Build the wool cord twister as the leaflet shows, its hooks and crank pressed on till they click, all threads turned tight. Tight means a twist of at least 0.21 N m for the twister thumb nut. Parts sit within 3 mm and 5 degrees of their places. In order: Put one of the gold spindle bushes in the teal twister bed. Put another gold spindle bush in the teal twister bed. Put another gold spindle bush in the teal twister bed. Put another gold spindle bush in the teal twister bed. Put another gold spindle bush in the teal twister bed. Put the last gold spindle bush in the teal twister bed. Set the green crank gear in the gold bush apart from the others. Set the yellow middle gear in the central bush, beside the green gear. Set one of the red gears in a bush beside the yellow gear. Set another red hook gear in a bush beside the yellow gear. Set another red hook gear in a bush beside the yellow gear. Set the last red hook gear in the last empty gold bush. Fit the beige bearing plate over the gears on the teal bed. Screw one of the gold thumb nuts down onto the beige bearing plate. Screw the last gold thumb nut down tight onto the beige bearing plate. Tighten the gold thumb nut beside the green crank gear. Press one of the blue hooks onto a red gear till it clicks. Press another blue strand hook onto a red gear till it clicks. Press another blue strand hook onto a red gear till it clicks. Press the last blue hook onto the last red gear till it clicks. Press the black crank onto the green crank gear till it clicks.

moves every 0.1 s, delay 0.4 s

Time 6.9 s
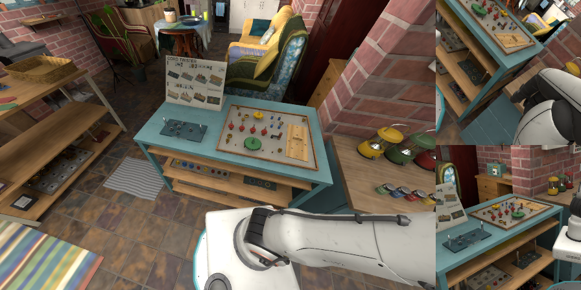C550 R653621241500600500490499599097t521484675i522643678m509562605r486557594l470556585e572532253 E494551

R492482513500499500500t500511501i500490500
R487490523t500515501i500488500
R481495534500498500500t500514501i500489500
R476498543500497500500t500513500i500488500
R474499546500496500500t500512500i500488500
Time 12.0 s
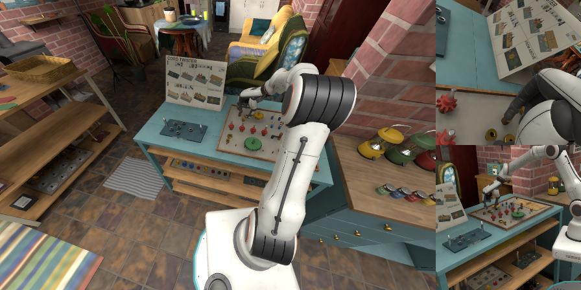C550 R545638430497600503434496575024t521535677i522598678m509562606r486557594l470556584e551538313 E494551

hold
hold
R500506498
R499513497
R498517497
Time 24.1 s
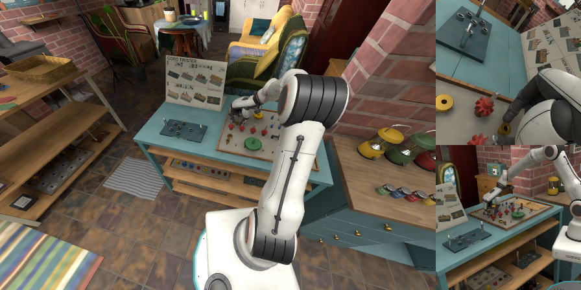C550 R534648421496600503417495555013t521542676i522591678m509562600r487557589l470557580e550539315 E494551

R500483499i500504500
R501479499m500500501
R500477499i499501500
R500480499
R500493500
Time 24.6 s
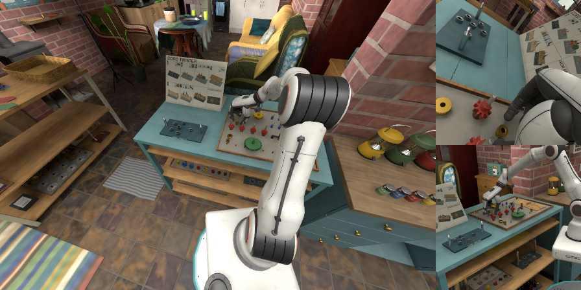C550 R534644421496600503417495555023t521535676i522597678m509562605r486557593l469555584e549537313 E494551

R500504500
R500512499
R500513499
R500508499
R500502499
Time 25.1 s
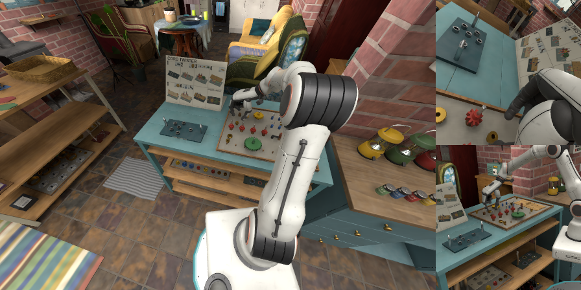C550 R534637421496600503417495555024t522535676i522598678m509562606r486557594l469556584e549536311 E494551

hold
hold
R501507499t500504500i500496500
R502514499
R502516499i500495500
R500512499t500503500
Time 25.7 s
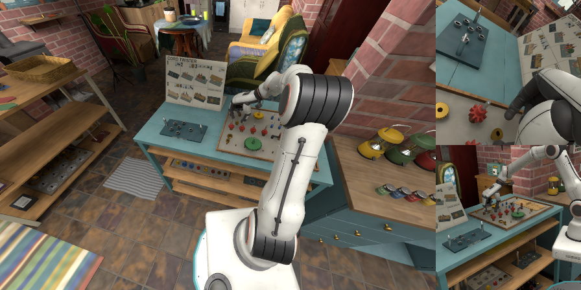C550 R534641421496600503417495555024t522535676i522598678m509562606r486557594l469556584e549537312 E494551

R500507499t500501500
Rt500504499i500495498m500500496r500501497l501500498
R500499499t499498500i499500500m500499500r500501500l501500500
R500499499t500502500i500497500m500500499r500500499l501500499
Rt499499501i499502501m500500502r500500502l500500501
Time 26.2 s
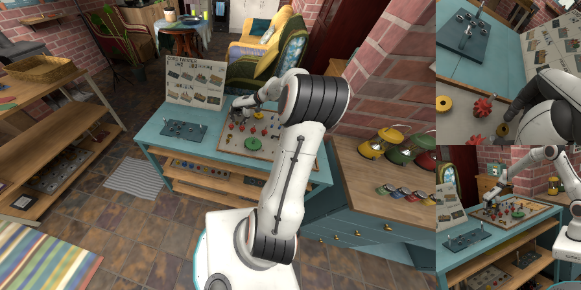C550 R534648421496600502417495555017t522539676i522593678m509562606r486557594l469556584e550539315 E494551

Rt500503500i500496500l500500501
Rt500504500i500496500
Ri500495500
Rt500504500i501495500m499500500
Rt500503500i501495500
Rt500503500i501495500
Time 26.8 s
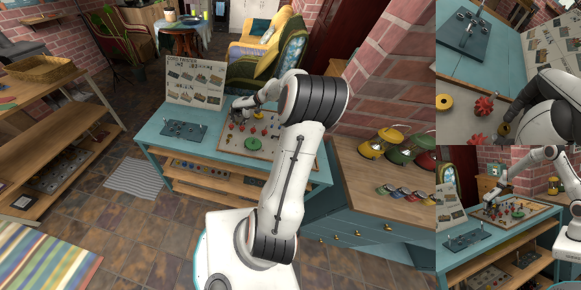C550 R534648421496600503417495555012t521542676i522589678m509562605r486557594l470556584e550539315 E494551

Rt500501500i500498499
Rt500504499i500495498m501500497r500500497l500500497
Rt500505498m501500495r500500496l501500496
Rt500507498i500494498r500500496l501501496
Ri501495499m500500495r500500496l501501496
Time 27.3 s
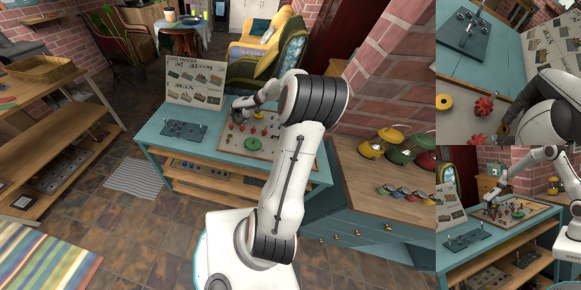C550 R534648421496600503417495555007t522545677i523585679m508562605r486557594l470556585e550539315 E494551

Rt501506499m500500496r500500496l501501496
Rm500500496r500500496
R500497499m500500496r500501496l500501497
R500488499m500500496r499501496l500501497
R500477499m500500496
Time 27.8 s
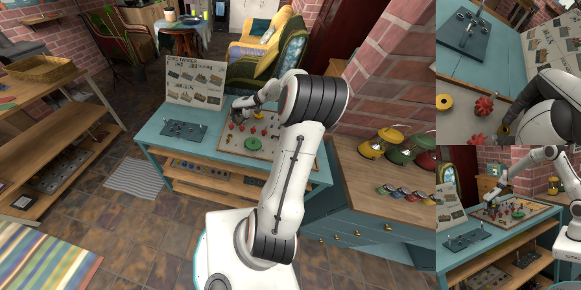C550 R534648421496600503417495555006t521545676i522584678m509562599r486557588l470557579e550539315 E494551

R497465499500499500500m500501497r499502498l500501498
R493458498500498500500
R484460497500497500500
R474467496500497500500
R463478496499496500500
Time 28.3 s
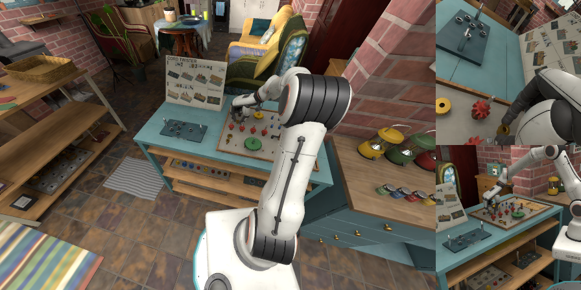C550 R534642421496600503417495555007t521545676i523584678m509562593r486558583l470558575e549537312 E494551

R456486495499495500500
R451494494500495500500
R448497493501495500500
R447498492500495501500
R448498493500495501500
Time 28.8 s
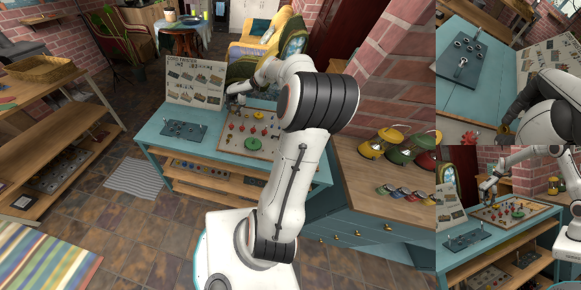C550 R520624420496600502413495550007t521546676i523584678m509563592r486560582l469559574e544534307 E494551

R448499494501495501500
R448499493501495501500
R447499493500495501500
R447499494500495501500
R449499494501496502500
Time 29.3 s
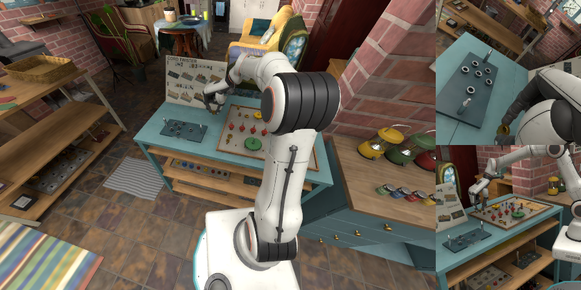C550 R492623417496600501409496541007t521546676i523584678m509563592r486560582l469559574e536534307 E494551

R448500493501496502500
R454507494501496501500
R459515495501496501500
R472526496500497502500
R482534498500497502500
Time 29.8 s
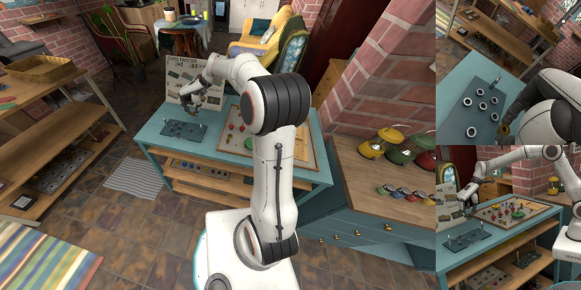C550 R463624413496600501406496533007t521546676i523584678m509563592r486560582l469559574e527537311 E494551

R493532499
R499524499t502506499r500501499
R502513499
hold
hold
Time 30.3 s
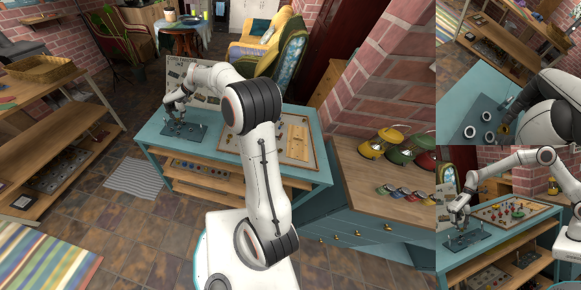C550 R445636411496600500404496526007t521546676i523584678m509563592r486560582l469559574e520542317 E494551

hold
hold
hold
hold
R502499500
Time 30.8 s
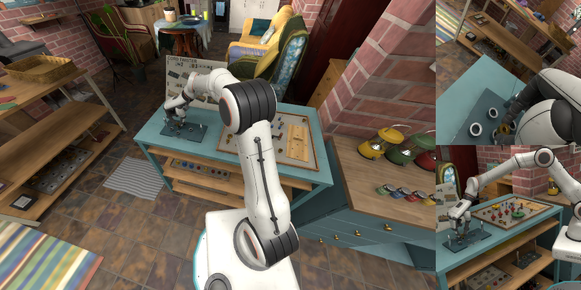C550 R445641411495600501404495527007t522546677i523584678m509563592r486560581l469559574e520543318 E494551

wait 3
R501499499501500499500
R501501499501500497500
R501502498500500497500
R501502499
R501501499
R501501499
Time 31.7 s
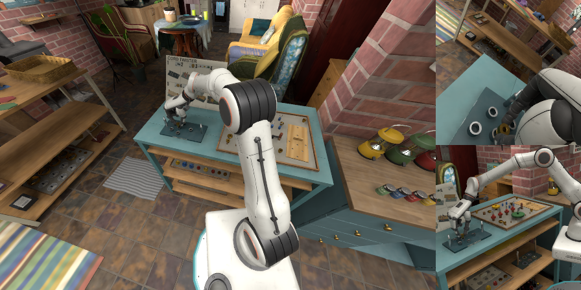C550 R445642412496600502404496527007t522546677i523584678m509563592r486560581l469559574e519543318 E494551

R501502499
R501503499
R501503499
R501503499
R501503499
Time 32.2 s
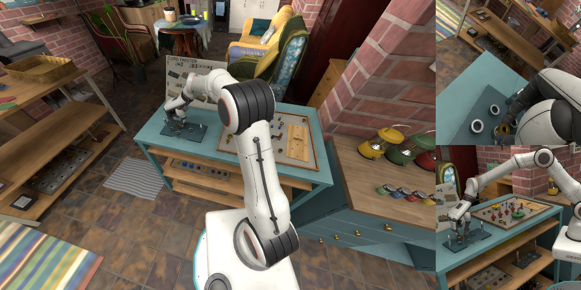C550 R446644411498600501404498527007t522546677i523584678m509563592r486560581l469559574e519543318 E494551

R501503499
hold
R501500499
hold
hold
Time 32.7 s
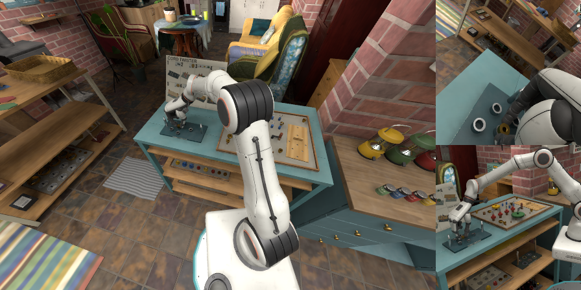C550 R446646411498600501404498527007t522546677i523584678m509563592r486560581l469559574e519544319 E494551

Rt500504499i500496499
Rt500501500i500499500
Rt500499500i500501500
Rt500499500i500501500
Rt500498500i500502500
Rt500497500i499503500
Rt500495500i499507500m500499502r500499502l500499502
Rt500497500m500500503r500500504l501497504
Ri499504500m500496506r500500506l501496505
Rt499501500m500497507r500499505l501497505
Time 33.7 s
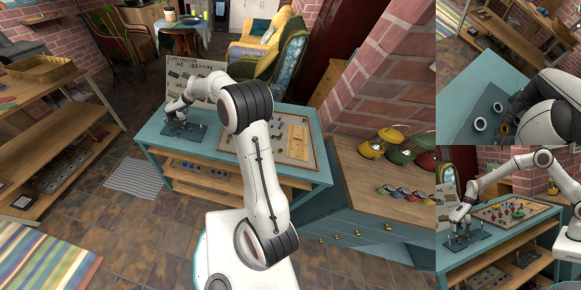C550 R446646411498600501404498527011t522543677i523587678m509563592r486560581l469559574e519544319 E494551

Rm500498506r500500505
R501497499r500500503l501500502
R501495499t500498500i500501500m499500503r500500503l501500502
R501491499t500494500i500505500m499501503l501500502
R501487499r500499502l500500502
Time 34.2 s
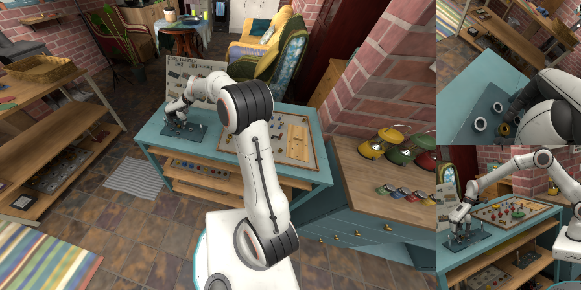C550 R446646411498600501404498527014t521541677i521593678m510560600r486559589l470554580e519544319 E494551

R502479499m500501502l500501502
R503472499m500501502r500499502
R508465497500502500500
R514465494500503500500r500499501l500501501
R523471491500503500500r500499501
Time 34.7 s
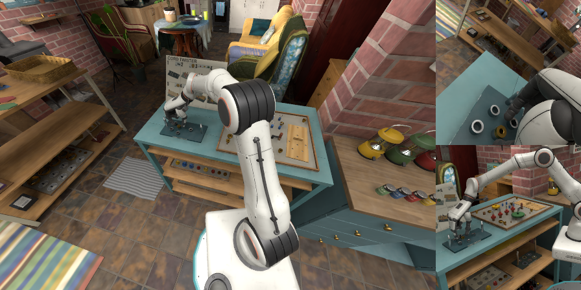C550 R446641411498600501404498527023t521535677i522597679m509561604r486559592l470554583e519542317 E494551

R531479489499504500500
R539488486499504500500
R545494483500504500500
R548498482500505500500
R549499482499506500500
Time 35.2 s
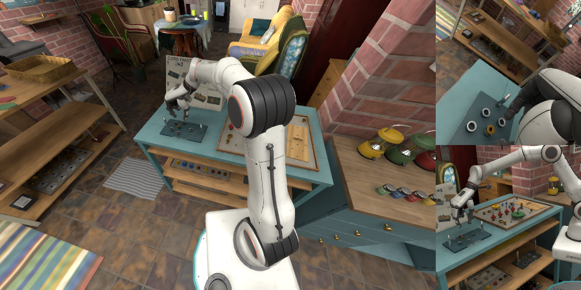C550 R457624407498600502406497533024t521535677i522598679m509561605r486557594l469556585e526535307 E494551

R550500481499506500500
R549500481499505500500
R550501481499505499500
R549501482499505499500
R548501482499505499500
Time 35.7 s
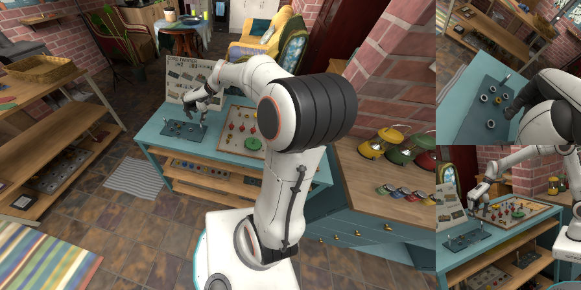C550 R480623399496600503409495541024t521535677i522598679m509561605r486557594l469556585e535528292 E494551

R547503482499505499500
R542510484498504499500
R533517487498503499500
R524527492499503499500
R516533495499503499500
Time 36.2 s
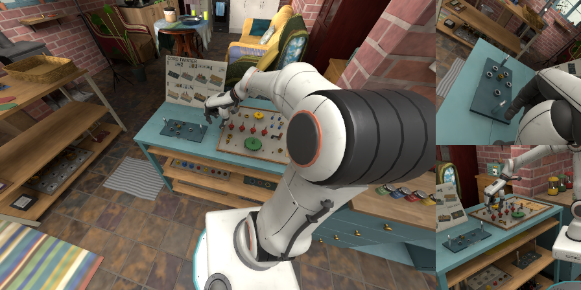C550 R506624389495600504414494551024t521535677i522598679m509561605r486557594l469556585e540525278 E494551

R508531497
R503523499
R501512499
hold
R500499499
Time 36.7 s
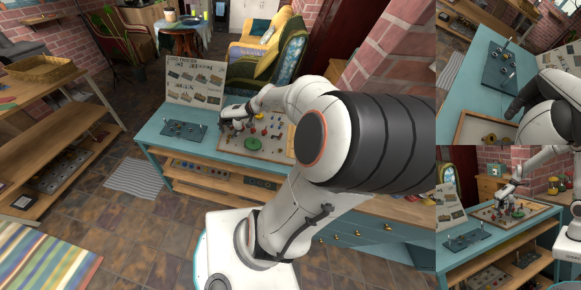C550 R518638385495600502417495555024t521535677i522598679m509561605r486557594l469556585e541525280 E494551

hold
hold
hold
hold
R500499500
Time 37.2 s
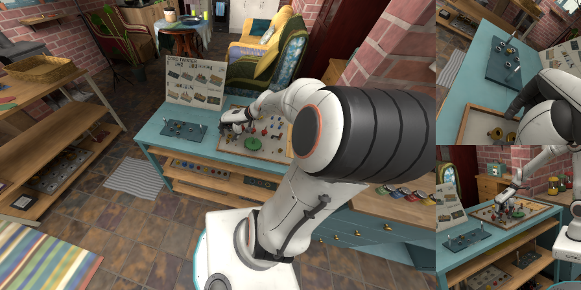C550 R518641385496600502417495555024t521535677i522598679m509561605r486557594l469556585e542526281 E494551

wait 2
R500500499
hold
R501504499t500506500i500494500
R502510499t500505499i500494499m500500499r500500499l501500499
R501515499t500502500i500496500m500501500r499500500l501500500
R500515499t500501500i500497499r499500500
R500510499t500504499i500494499m500500499r500500498l500500498
R500504499t501500500i499498500m500500501r501500500l500499500
Rt500503499i500496499m500500499r500500499l500500499
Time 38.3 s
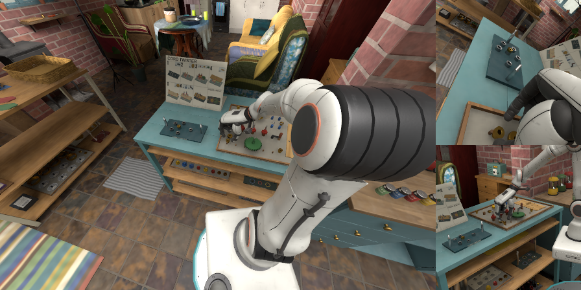C550 R518644385496600502417495555016t521540676i522593678m509561605r486557594l470556584e542526284 E494551

Rt500499501i500502501m500500501r500500501l500500501
Rt500503500i501496500
Rt500503501i500497501
Rt500505500i500494500
Rt500504500i500495500
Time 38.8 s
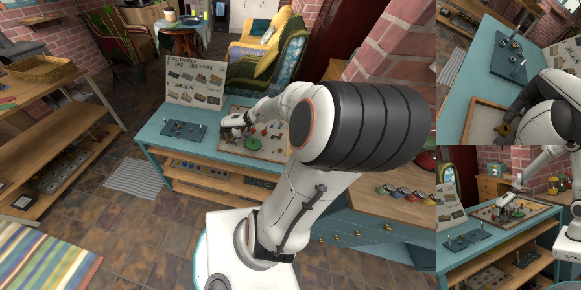C550 R518648385496600502417495555014t522541676i522590678m509562605r486557593l469555584e542526285 E494551

Rt500505500i501494500
Rt500502499i501497499l501500500
Rt500506498i501493497m500500497r500501497l501500498
Rm500499495r500500496l501501496
Rt500508498i500493498r500500496
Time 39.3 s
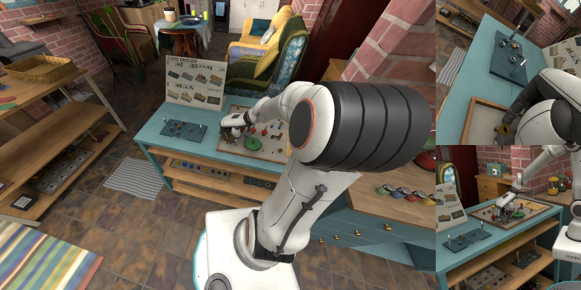C550 R518648385496600502417495555007t522545677i522585679m509562605r486557594l469555584e542526285 E494551

Rm500500495r500500496l501501496
Ri501494499m500500495r500500496l501501497
Rt501507499r500501496l500501497
Rm500500496r500501496l500501497
R501494500m500500496r500501496l500501497
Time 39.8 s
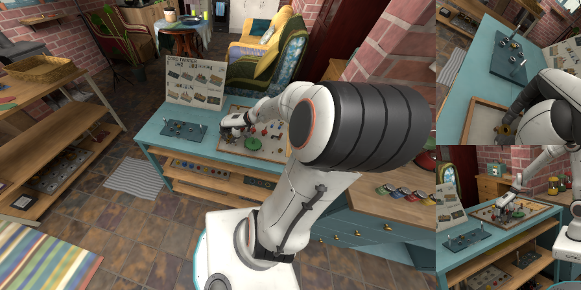C550 R518648385496600502417495555006t521545676i522584678m509561600r486557589l470557580e542526285 E494551

R501484500
R499471500t502507498m500501497r499502498l500501498
R496461500500498500500
R490458503500497500500
R483462507500497500500
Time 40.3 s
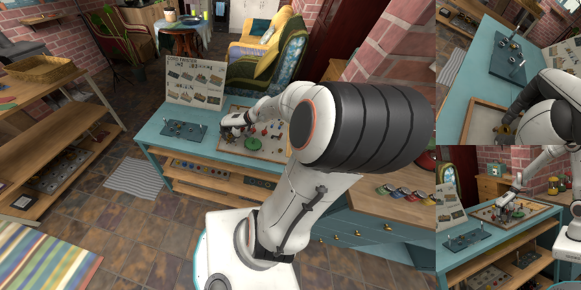C550 R518645385496600503417495555006t521546677i523584678m509562593r486558583l470558575e542526283 E494551

R473472512499496500500
R463481516499495500500
R457490519500495500500
R454495520501495501500
R452498520501494501500
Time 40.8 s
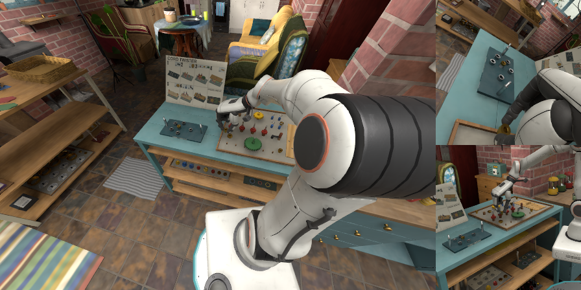C550 R510625388496600503414495551006t522546677i523584679m509563592r486560582l469559574e540525278 E494551

R452499521501494501500
R453499521501494502500
R452499521501494502500
R452499520501494502500
R452499520501494502500
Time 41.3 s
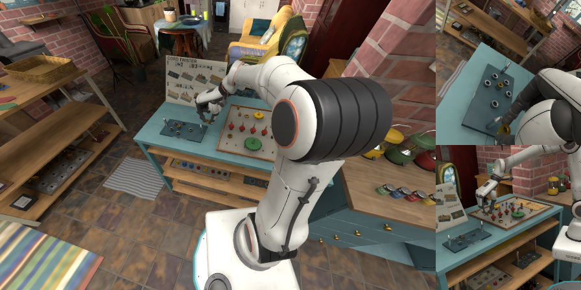C550 R482623401497600501408497540006t522546677i523584679m509563592r486560582l469559574e536528292 E494551

R453500520501495502500
R453500521502495502500
R456505519502495502500
R462513516501496501500
R471523513501496501500
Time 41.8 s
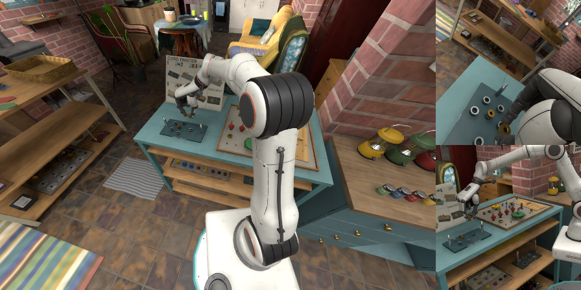C550 R458623411496600500405497531006t522546677i523584679m509563592r486560582l469559574e526536310 E494551

R481531509502497502500
R491533505502498502500
R497528502501499502500
R500518500
R502507500
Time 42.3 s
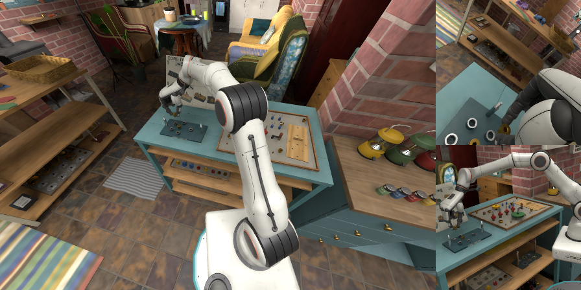C550 R439634419496600500403496522006t522546677i523584679m509563592r486560582l469559574e517548324 E494551

hold
hold
R501499499
hold
hold
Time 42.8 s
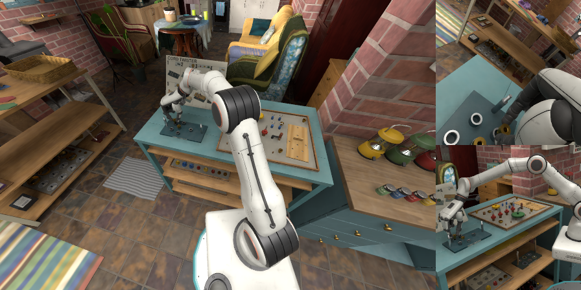C550 R438641420495600501402495522006t522546677i523584679m509563592r486560582l469559574e516551326 E494551

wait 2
R501500498
R501502497501500500500
R501503497
R501502498501500500500
R501501500
R501501500
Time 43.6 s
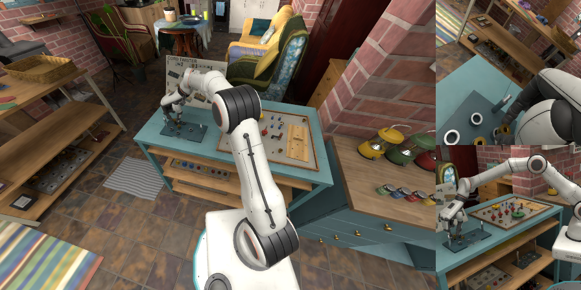C550 R438642419495600502402495522006t522546677i523584679m509563592r486560582l469559574e516550325 E494551

R501502499
R501502499
R501503499
R501504499
R501503499
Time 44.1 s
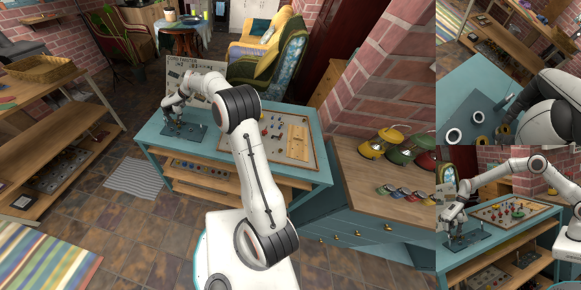C550 R438644419495600502402495522006t522546677i523584679m509563592r486560582l469559574e515550325 E494551

R501503499
hold
R502500499
hold
hold
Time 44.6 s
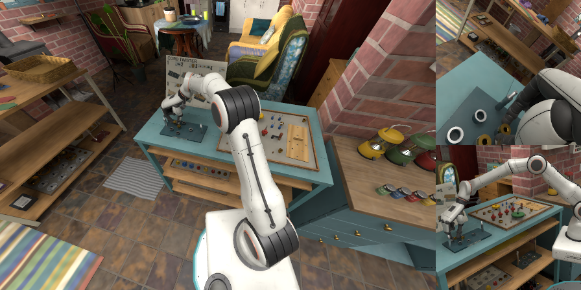C550 R438646419495600502402495522006t522546677i523584679m509563592r486560582l469559574e515551326 E494551

Rt500504499i500494498
Rt500501500i500498500
Rt500499500i500501500
Rt500499500i500501500
Rt500498500i500502500
Rt500497500i500502500
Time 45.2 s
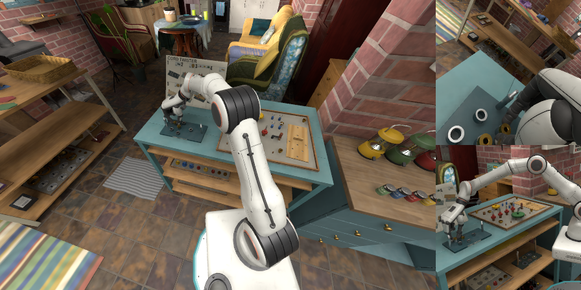C550 R438646419495600502402495522008t522546677i522586679m509563592r486560582l469559574e515551326 E494551

Rt500494500i499507499m500500502r500499502l500499502
Rt500496500i499506499m500500503r500500504l501498505
Rt500498500i499504499m500496506r500499505l500499505
Rm499499509r500500505l501498506
Ri500499500r500500504l501498505
R500497499m499502505r500500503l501498504
R500495499t500497500i500503500m500500503r500500503l500500502
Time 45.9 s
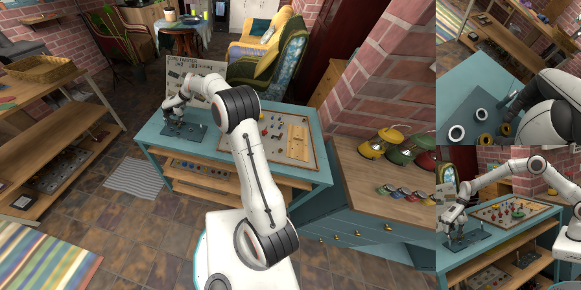C550 R439646419495600502402495522016t522540677i522593678m510563594r486559585l469557577e515551326 E494551

R501491499t500494500i500505500m500500503l500500502
R502487499m500501503r500499502
R502479499l501500501
R503471499r500499501
R511463499500502500500r500499501
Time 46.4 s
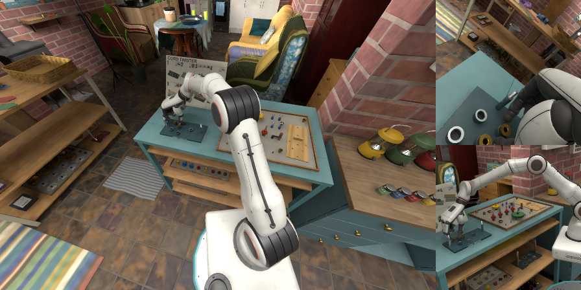C550 R438645419495600502402495522018t522539677i522594678m509561603r486559591l469555584e515551326 E494551

R521461499500503500500
R533470499499504500500
R543481500499504500500
R550492499499504500500
R552497499499505500500
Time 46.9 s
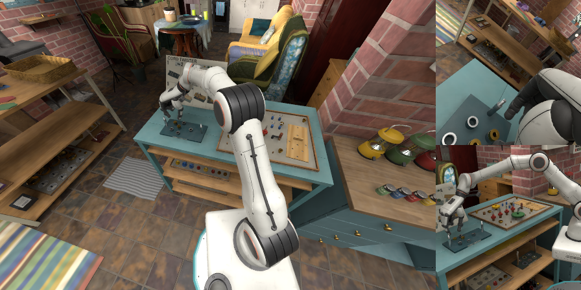C550 R443629419495600503403494524024t522534677i522598678m509562605r486557593l470555585e519545321 E494551

R553500499499505499500
R553500499499505499500
R553500499499505499500
R552500499499505499500
R552501499499506499500
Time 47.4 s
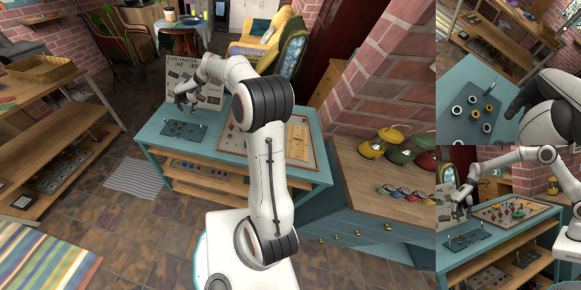C550 R469624419494600503406494533025t522534677i522598678m509562605r486557593l470555585e529538314 E494551

R552501499500506499500
R553500499500505499500
R553500499499505499500
R553500499499506499500
R552500499499506499500
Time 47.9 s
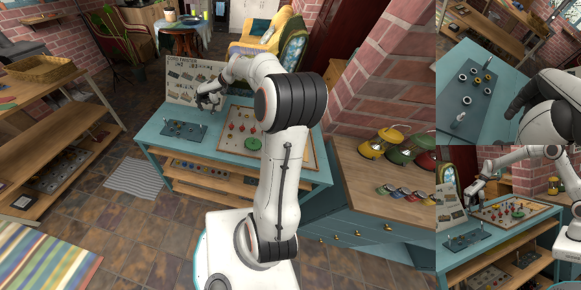C550 R497624419495600503410494543025t522534677i522598678m509562605r486557593l470555585e538534308 E494551

R552500499499506499500
R551501499499506499500
R552500499500506499500
R552500499500506499500
R553500499499506499500
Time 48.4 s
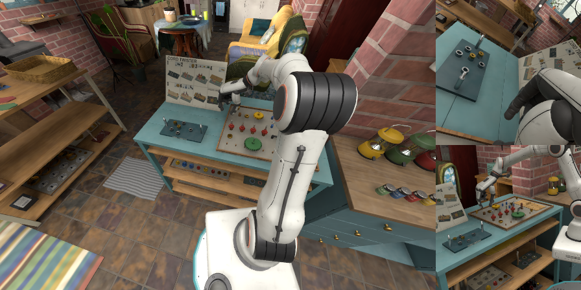C550 R523624419495600504414494551025t522534677i522598678m509562605r486557593l470555585e546533306 E494551

R552500499499505499500
R552500499500505499500
R551500499500506499500
R551499499499506499500
R551499499499505499500
